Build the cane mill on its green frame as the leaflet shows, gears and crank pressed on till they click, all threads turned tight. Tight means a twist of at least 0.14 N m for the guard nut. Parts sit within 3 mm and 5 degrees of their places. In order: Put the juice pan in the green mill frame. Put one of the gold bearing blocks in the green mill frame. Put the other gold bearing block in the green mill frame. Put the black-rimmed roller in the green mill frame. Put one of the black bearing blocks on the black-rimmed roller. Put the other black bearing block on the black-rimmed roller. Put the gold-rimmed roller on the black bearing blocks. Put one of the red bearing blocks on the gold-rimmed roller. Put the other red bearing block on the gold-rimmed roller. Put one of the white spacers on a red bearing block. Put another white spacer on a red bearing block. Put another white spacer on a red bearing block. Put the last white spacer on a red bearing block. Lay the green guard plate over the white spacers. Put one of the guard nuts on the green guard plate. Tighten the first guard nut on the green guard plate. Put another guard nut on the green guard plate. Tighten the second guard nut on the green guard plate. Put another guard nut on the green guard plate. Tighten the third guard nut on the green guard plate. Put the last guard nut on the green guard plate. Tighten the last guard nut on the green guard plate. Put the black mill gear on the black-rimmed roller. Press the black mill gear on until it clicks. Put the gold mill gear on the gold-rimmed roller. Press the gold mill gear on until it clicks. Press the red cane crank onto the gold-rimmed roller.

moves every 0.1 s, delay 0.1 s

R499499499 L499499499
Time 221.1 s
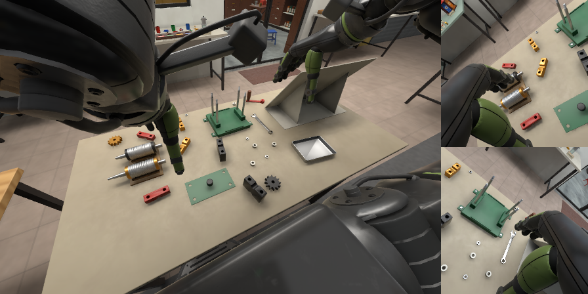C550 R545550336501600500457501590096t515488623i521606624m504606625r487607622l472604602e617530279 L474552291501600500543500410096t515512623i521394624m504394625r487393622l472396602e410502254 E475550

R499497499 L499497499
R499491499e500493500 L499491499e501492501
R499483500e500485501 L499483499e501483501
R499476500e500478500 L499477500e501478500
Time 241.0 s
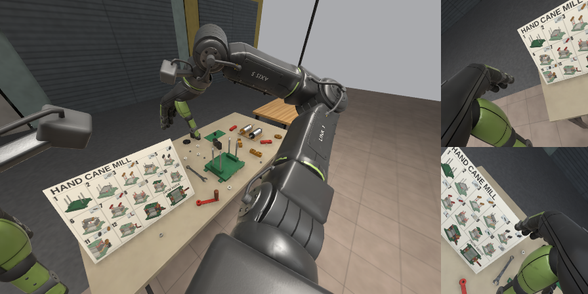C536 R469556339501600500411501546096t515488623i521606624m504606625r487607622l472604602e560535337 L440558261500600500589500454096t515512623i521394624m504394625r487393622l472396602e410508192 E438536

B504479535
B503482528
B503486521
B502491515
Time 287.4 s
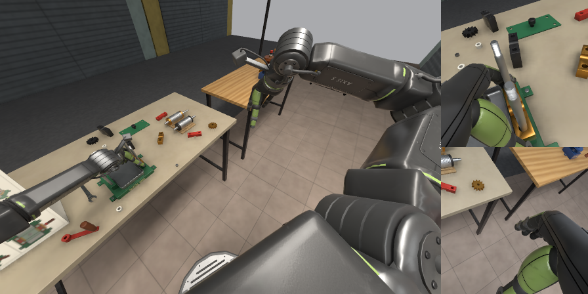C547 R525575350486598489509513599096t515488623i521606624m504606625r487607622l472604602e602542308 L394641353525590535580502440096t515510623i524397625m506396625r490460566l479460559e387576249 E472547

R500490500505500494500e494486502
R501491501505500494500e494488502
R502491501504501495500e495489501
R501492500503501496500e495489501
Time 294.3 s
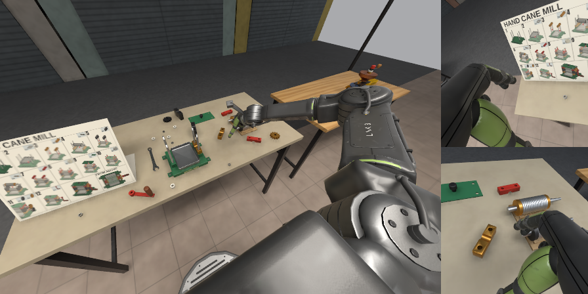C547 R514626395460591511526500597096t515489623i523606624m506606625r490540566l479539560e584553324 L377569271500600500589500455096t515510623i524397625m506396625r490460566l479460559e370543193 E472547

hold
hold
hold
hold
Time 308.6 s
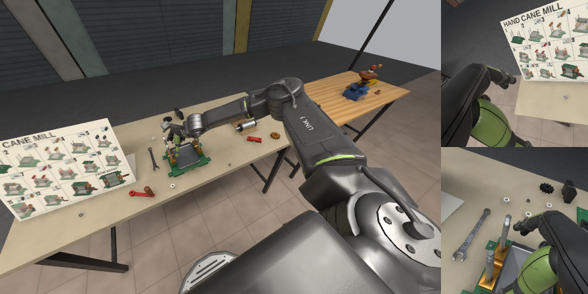C547 R444624364464592482453499588096t516489623i523604625m506604625r490540566l478539560e543551335 L378569271500600500589500455096t515510623i524397625m506396625r490460566l479460559e371543192 E472547

R530455513503500495500t499515501i500489500m500489500
R540470519503500493500t500508501m500488500
R550485524504501491500t500506500i501494498m500490500
R556495527505500490500t500503500m500495500
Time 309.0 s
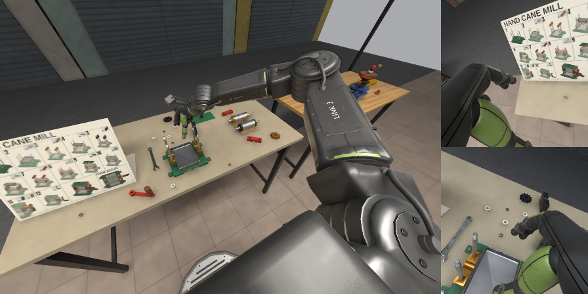C547 R457605370471595486453499588077t515501624i523592626m506594625r490540566l478539560e553537333 L378569271500600500589500455096t515510623i524397625m506396625r490460566l479460559e371543193 E472547

R558502528505500490500t500507500i500498500r500500499e529498493
R557506527505500490500t500501500e528505494
R553517524505501491500e525514496
R547529522505501492500i500499500e518518498
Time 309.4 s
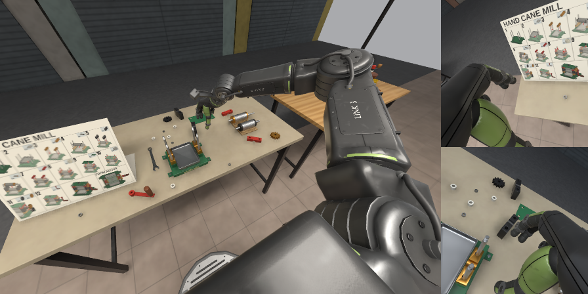C547 R482605382486599493453500588069t515506624i524590625m506590625r490540566l478539560e567537330 L377569271500600500589500455096t515510623i524397625m506396625r490460566l479460559e371543193 E472547

R542537520504500492500e513521499
R537539517503500493500e510525500
R528531512503500495500
R519520508502500497500
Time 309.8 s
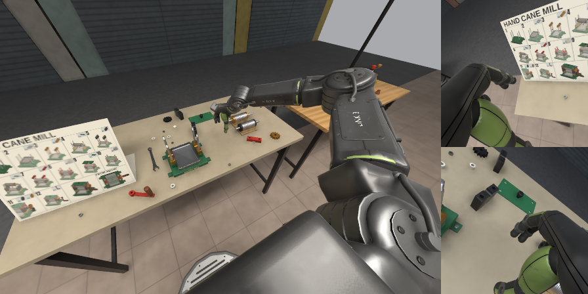C547 R501620392497600498453500588070t515504624i524589625m506590625r490540566l478539560e573546329 L377569271500600500589500455096t515510623i524397625m506396625r490460566l479460559e371543193 E472547

R509509503
R503503500501500499500
hold
hold
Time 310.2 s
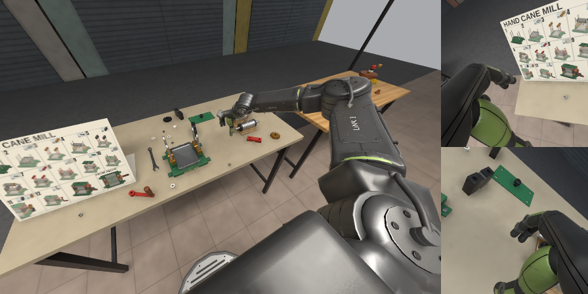C547 R507626394500600500453500588070t515504624i524589625m506590625r490540566l478539560e574549329 L377569271500600500589500455096t515510623i524397625m506396625r490460566l479460559e371543193 E472547

R500498499
hold
R500498499
hold
R499498499
hold
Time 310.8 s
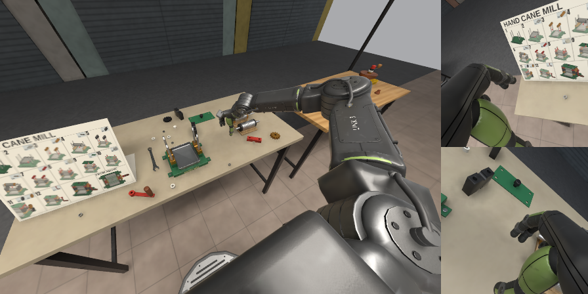C547 R506626394500600500453500588070t515504624i524589625m506590625r490540566l478539560e574549329 L377569271500600500589500455096t515510623i524397625m506396625r490460566l479460559e371543193 E472547

hold
R501499499
B501497500
B503488500
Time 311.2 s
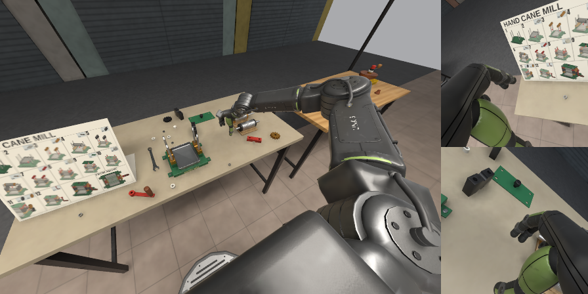C547 R506626394500600500453500588070t515504624i524589625m506590625r490540566l478539560e574549329 L377569271500600500589500455096t515510623i524397625m506396625r490460566l479460559e371543193 E472547

B506476500
B509464500
B512454500
B513448500
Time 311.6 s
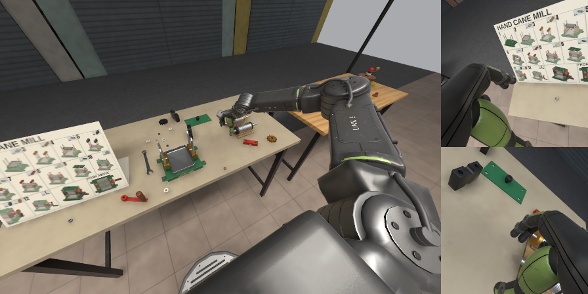C547 R507626395501600501453500588070t515504624i524589625m506590625r490540566l478539560e574549329 L378569272500600500589500455096t515510623i524397625m506396625r490460566l479460559e370543193 E472547

B514445500
B514445501
R498497497500500500500 B513449501
B511456500
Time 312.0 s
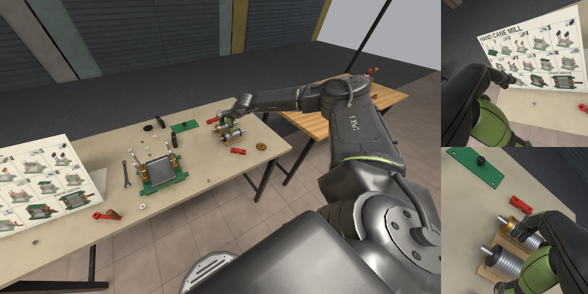C547 R506626394500600500453500588070t515504624i524589625m506590625r490540566l478539560e571549326 L377569271500600500589500455096t515510623i524397625m506396625r490460566l479460559e368543190 E472547

B509465500
B506474500
B503487500
hold
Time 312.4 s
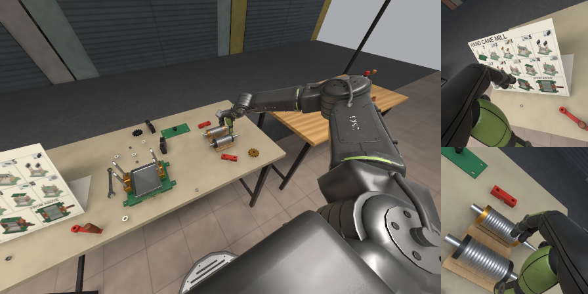C547 R505626393500600500453500588070t515504624i524589625m506590625r490540566l478539560e572549327 L377569270500600500589500455096t515510623i524397625m506396625r490460566l479460559e369543190 E472547

hold
hold
hold
hold
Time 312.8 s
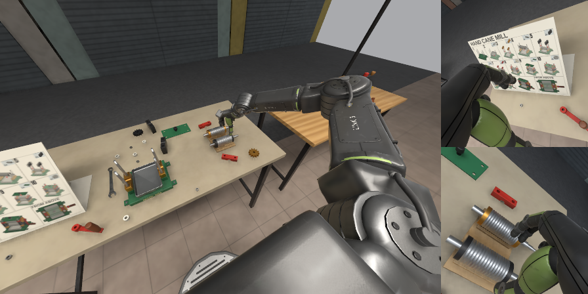C547 R506625394501600500453500588070t515504624i524589625m506590625r490540566l478539560e575549330 L377569271500600500589500455096t515510623i524397625m506396625r490460566l479460559e371543193 E472547

hold
hold
R500498498
hold
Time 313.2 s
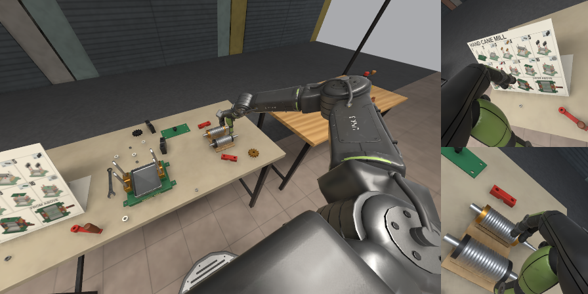C547 R506626394500600500453500589070t515504624i524589625m506590625r490540566l478539560e574549329 L377569271500600500589500455096t515510623i524397625m506396625r490460566l479460559e370543192 E472547

hold
R500507499
R500519499
R499524498
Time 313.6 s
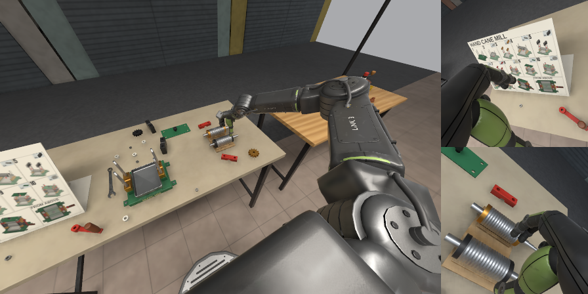C547 R506628394500600500454500589070t515504624i524589625m506590625r490540566l478539560e574550329 L377569271500600500589500455096t515510623i524397625m506396625r490460566l479460559e371543193 E472547

R499520498
R499512499500500501500
R500504499
hold
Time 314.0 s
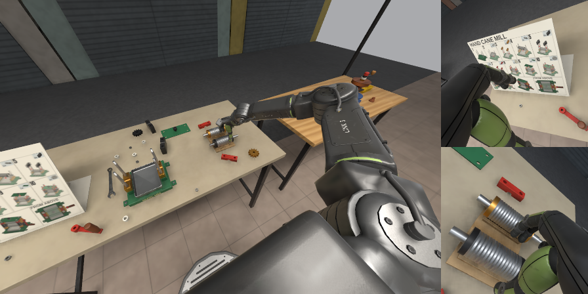C547 R505636394500600500454500589070t515504624i524589625m506590625r490540566l478539560e572554330 L377569271500600500589500455096t515510623i524397625m506396625r490460566l479460559e371543192 E472547

R501499499
hold
R501499499
R500500499
R496505500500500499500
R492511501
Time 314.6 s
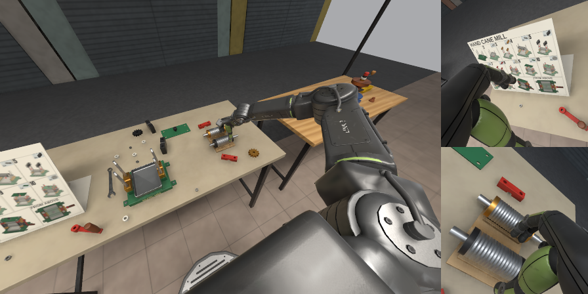C547 R505637394500600500454500589070t515504624i524589625m506590625r490540566l478539560e572554330 L377569271500600500589500455096t515510623i524397625m506396625r490460566l479460559e371543193 E472547

R492515500501501499500
R495517500501501499500
R498517499
R500515499
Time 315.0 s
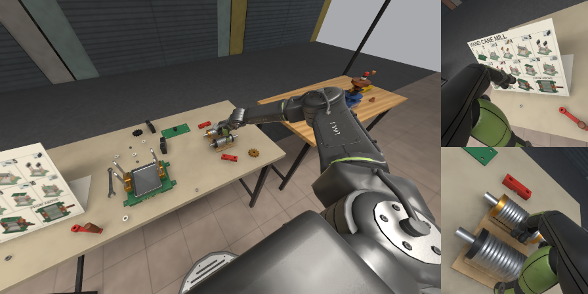C547 R503643394502600501454500589070t515504624i524589625m506590625r490540566l478539560e567558332 L377569271500600500589500455096t515510623i524397625m506396625r490460566l479460559e371543193 E472547

R500510499
R500506499
hold
hold
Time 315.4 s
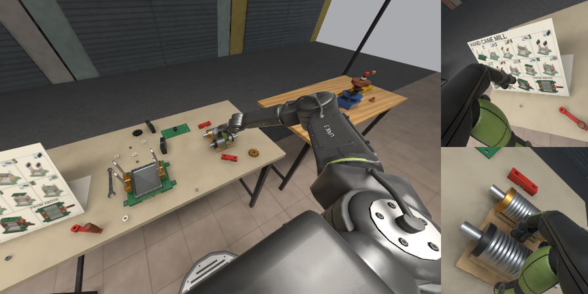C547 R502648394502600501454500589070t515504624i524589625m506590625r490540566l478539560e565561332 L377569271500600500589500455096t515510623i524397625m506396625r490460566l479460559e371543192 E472547

Rt500501500i500498500m500499500
R501499499t500505500i500494500m500495500
hold
Rt500505500i500494500m500495500
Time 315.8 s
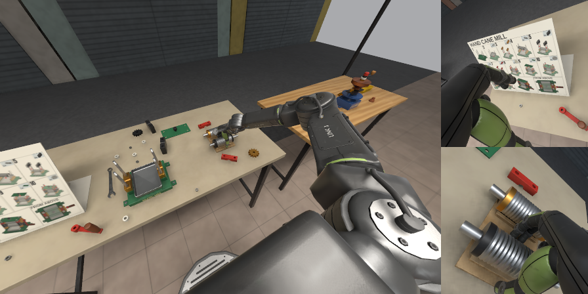C547 R502649394502600501454500589064t515507624i524585625m506587626r490540566l478539560e565561332 L377569271500600500589500455096t515510623i524397625m506396625r490460566l479460559e371543192 E472547

Rt500505500i500495500m500495500
Rt500505500i500495500m500495500
Rt500504500i500495500m500495500
Rt500504500i500495500m500495500
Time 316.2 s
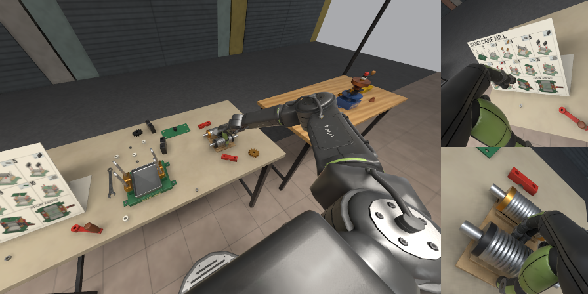C547 R502649394502600501454500589052t515513624i524579625m506581626r490540566l478539560e565561332 L377569271500600500589500455096t515510623i524397625m506396625r490460566l479460559e371543193 E472547

Rt500504500i500495500m500495500
Rt500504500i500501500m500495500
Rt500499500m500500499 L501499499
Rt501516498i499492499m500492498r500500499l501500498
Rt502531492i499483497m500484495r500500497l501500497
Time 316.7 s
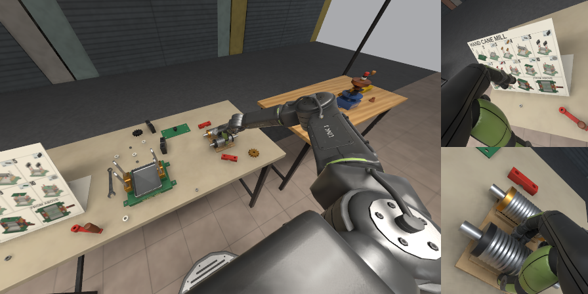C547 R502649394502600501454500589047t515516624i524578625m506577626r490540566l478539560e565561332 L377569271500600500589500455096t515510623i524397625m506396625r490460566l479460559e371543192 E472547

Rt504541486i498478495m499478493
Rr500500497l501500497
R500495499t504540485i498477494m499477492r500500497
R500490499l501501498
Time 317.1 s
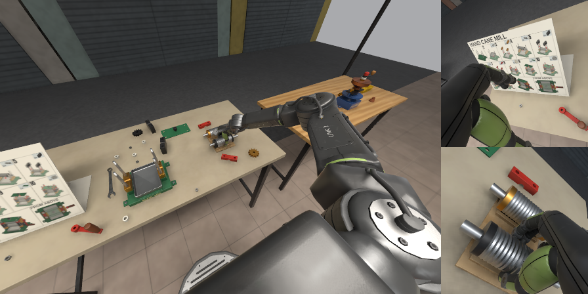C547 R502649394502600501454500589041t515519624i524575625m506575625r490540563l479539557e565561332 L378569271500600500589500455096t515510623i524397625m506396625r490460566l479460559e371543192 E472547

R500484500r500500497l500500498
R500477500
R499476499r500501497l500500498
R499478499
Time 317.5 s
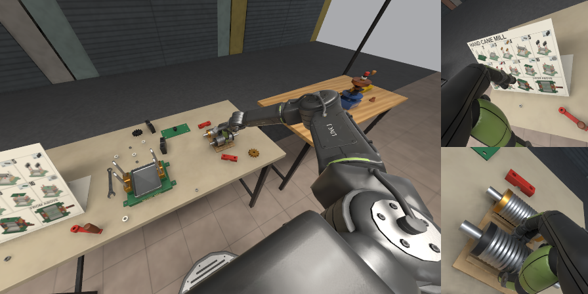C547 R503645394502600500454500589041t516519624i524575625m506575625r490540559l479539554e567559331 L378569271500600500589500455096t515510623i524397625m506396625r490460566l479460559e371543192 E472547

R500484499
Rr500501498l500501499
hold
hold
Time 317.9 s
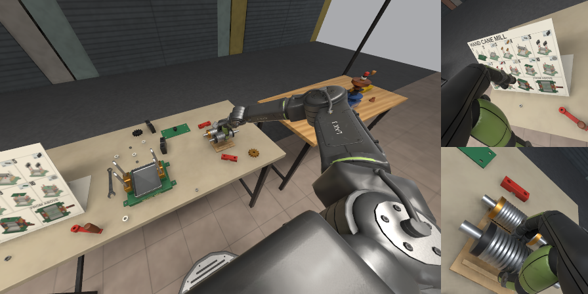C547 R503640394502600501454500589041t516519624i524575625m506575625r490541557l479540552e568556331 L378569271500600500589500455096t515510623i524397625m506396625r490460566l479460559e371543192 E472547

R498493498r499502499l500501499
R492482493e496489501
R484468488
R477455483
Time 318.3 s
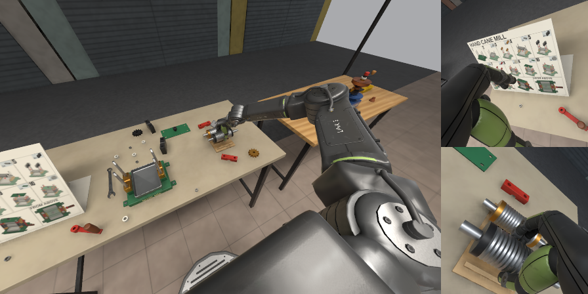C547 R500636392502600501454500589041t516519624i524575625m506575625r490543556l478541551e567555331 L378569271500600500589500455096t515510623i524397625m506396625r490460566l479460559e371543192 E472547

R474448480
R471445479
R471444479
R471445479500499500500
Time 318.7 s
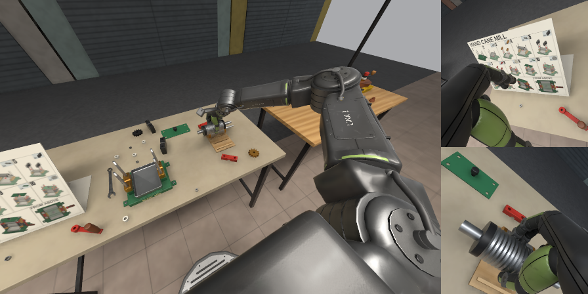C547 R489615385502600501454500589041t516519624i524575625m506575625r490543556l478541551e567545331 L378569271500600500589500455096t515510623i524397625m506396625r490460566l479460559e371543192 E472547

R470448478
R466457475e476478500
R462468472499500501500e471480500
R456480468e464486501
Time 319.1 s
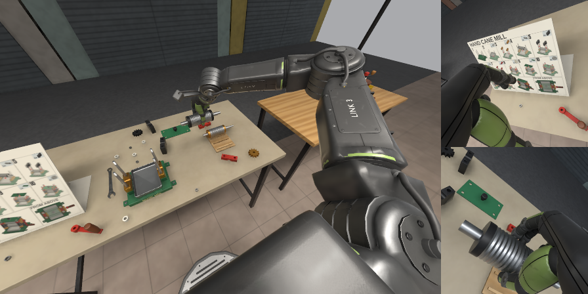C547 R474596374501600501454500589041t516519624i524575625m506575625r490543556l478541551e560535330 L378569271500600500589500455096t515510623i524397625m506396625r490460566l479460559e371543192 E472547

R453490466e459491501
R451495465500499500500e455494500
R451497465500499501500e453495497
R452501465e452499495
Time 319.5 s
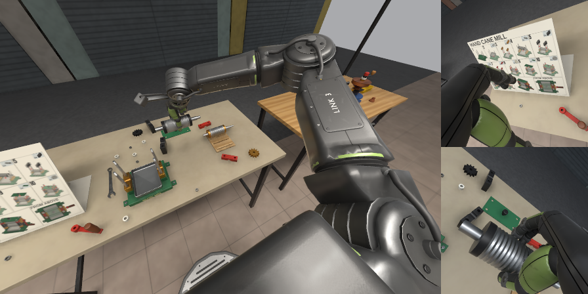C547 R453593360501600500453500588041t516519624i524575625m506575625r490543556l478541551e543530330 L378569271500600500589500455096t515510623i524397625m506396625r490460566l479460559e371543192 E472547

R454507465e451504493
R454513466500499501500e451509491
R457518468e452514489
R459520469e454515486
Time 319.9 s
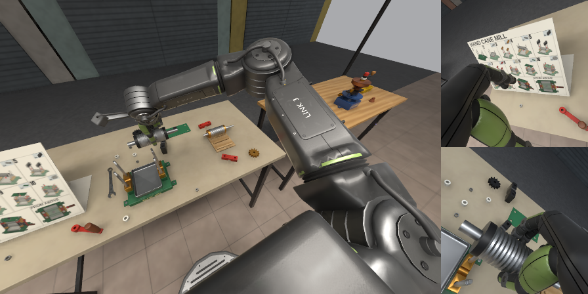C547 R432599345500600500452500588041t516519624i524575625m506575625r490543556l478541551e522532327 L378569271500600500589500455096t515510623i524397625m506396625r490460566l479460559e371543192 E472547

R463518472500499501500e458514484
R472513479e469514487
R483506486e482515493
R494500494e490510497
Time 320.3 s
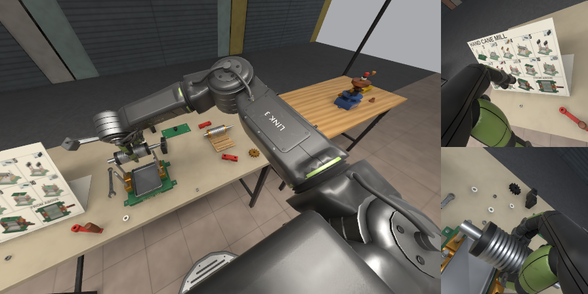C547 R417608334500600500452500587041t516519624i524575625m506575625r490543556l478541551e505538321 L378569271500600500589500455096t515510623i524397625m506396625r490460566l479460559e372543193 E472547

R501497499e497503499
Re498499499
hold
hold
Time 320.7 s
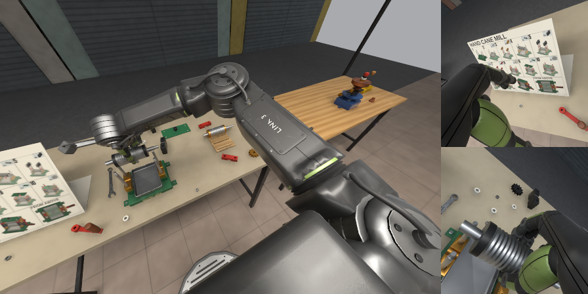C547 R416609334500600500452500588041t516519624i524575625m506575625r490543556l478541551e503540321 L378569271500600500589500455096t515510623i524397625m506396625r490460566l479460559e371543193 E472547

hold
hold
hold
hold
R504496500
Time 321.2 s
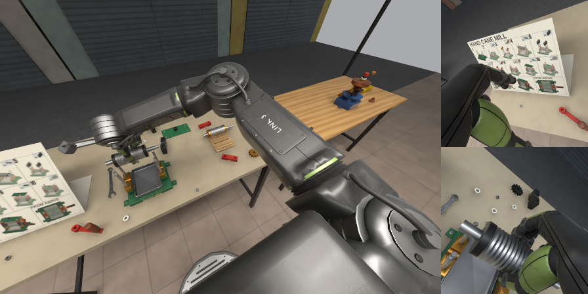C547 R416609333500600500452500587041t516519624i524575625m506575625r490543556l478541551e503540321 L378569271500600500589500455096t515510623i524397625m506396625r490460566l479460559e372543193 E472547

hold
hold
hold
R501503498500501500500
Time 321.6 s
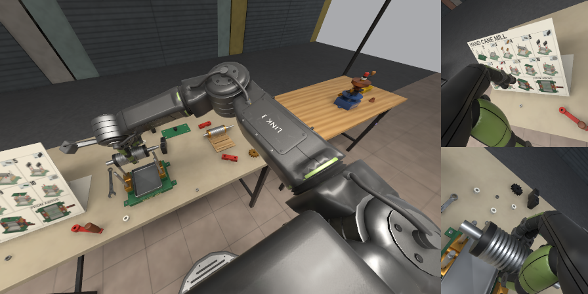C547 R416609334500600500452500587041t516519624i524575625m506575625r490543556l478541551e504540321 L378569271500600500589500455096t515510623i524397625m506396625r490460566l479460559e371543193 E472547

R501513497e493517500
R501523497500501499500t503541484l500501500e496529502
R502528499e497533502
R502530499e497533501
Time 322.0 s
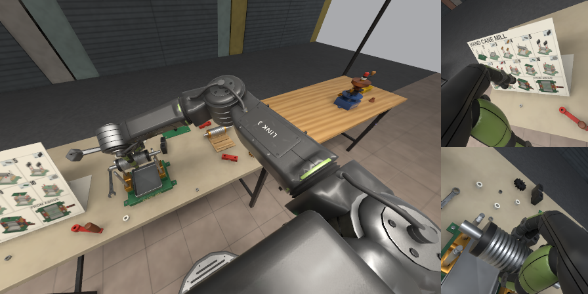C547 R416617333501600500453501588041t516519624i524575625m506575625r490543556l478542551e503547322 L378569271500600500589500455096t515510623i524397625m506396625r490460566l479460559e372543193 E472547

R502527499e499534500
R502519499501500501500
R503512499
R501502499
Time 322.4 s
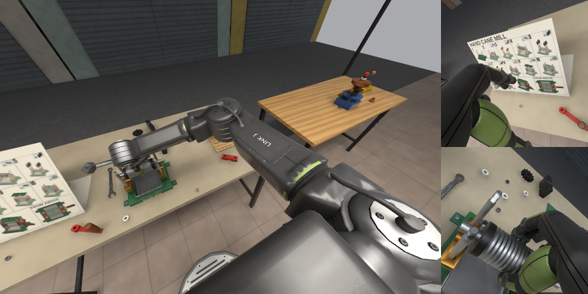C547 R417630333501600500453500588041t515519624i524575625m506575625r489543556l478542551e503560322 L378569271500600500589500455096t515510623i524397625m506396625r490460566l479460559e372543193 E472547

hold
hold
hold
R502500499
R502504500500501500500e498512498
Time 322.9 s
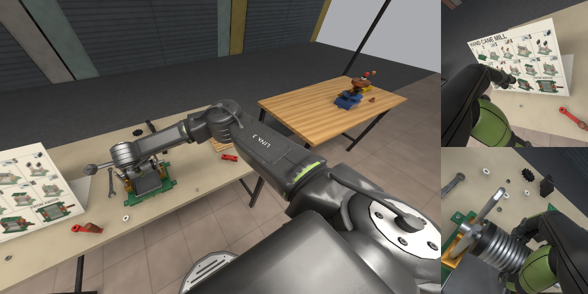C547 R416631333501600501453500588041t515519624i524575625m506575625r489543556l478542551e502561322 L378569271500600500589500455096t515510623i524397625m506396625r490460566l479460559e372543193 E472547

R502508499e501520498
R501509500e500520497
R502509500e500516497
R502507499e499513497
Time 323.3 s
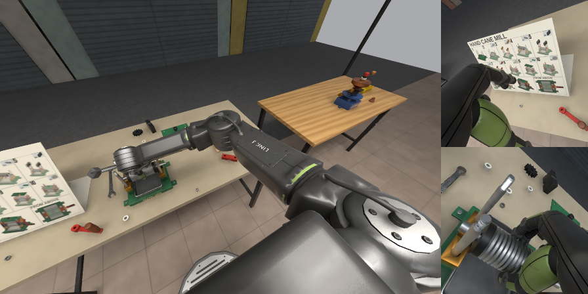C547 R417636333501600500454500589041t515519624i524575625m506575625r489543556l478542551e503568321 L378569271500600500589500455096t515510623i524397625m506396625r490460566l479460559e372543193 E472547

R502504499e500509498
R501503499t502532490i498483496m500484495e499503498
Rt500511498i499494499m500494499
R502498499t500499500i500501500m500501500
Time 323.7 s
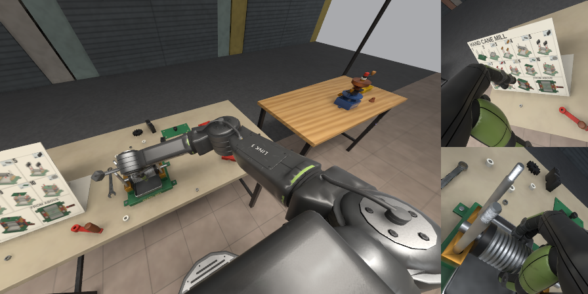C547 R417640334501600500454500589041t515519624i524575625m507575625r489543556l478542551e503572320 L378569271500600500589500455096t515510623i524397625m506396625r490460566l479460559e371543193 E472547

Rt500497500i500503500m500503500
Rt500496500i500505500m500505500
Rt500487500i500513500m500513500r500498504l501498503
Rt500490500i500510500m500509500r500499503l501497504
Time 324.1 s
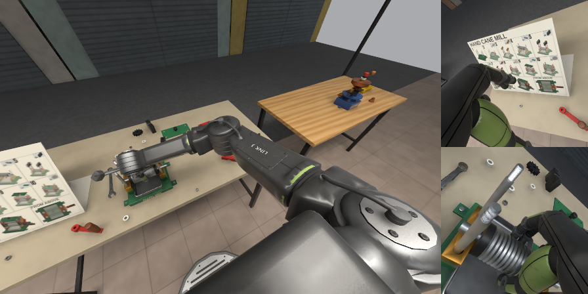C547 R416639334501600500454500589051t515514624i524580625m507580626r490543556l478542551e503572320 L378569271500600500589500455096t515510623i524397625m506396625r490460566l479460559e371543193 E472547

Rt500495500i500504500m500504500r500498507l500499503
Rr500499504l500500502
Rt500502500r500500504l501500502
Rr500500502l501500502
